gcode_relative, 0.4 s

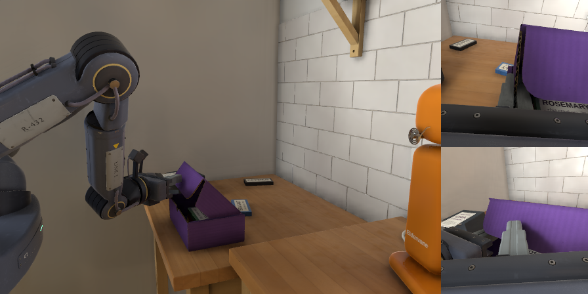R 517 79 153, 80 60 -3, 60 -80 0, 0. L 563 169 102, 99 6 -16, 7 -100 2, 2. Base. Camera 376 -783 403, 29 94 -19, 95 -30 -1

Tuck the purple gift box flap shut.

T1 G91 G1 X-16.1 Y-0.2 Z19.1
T2 G91 G1 X0.0 Y0.0 Z0.0 A0.0 B0.0 C0.0 S0.0
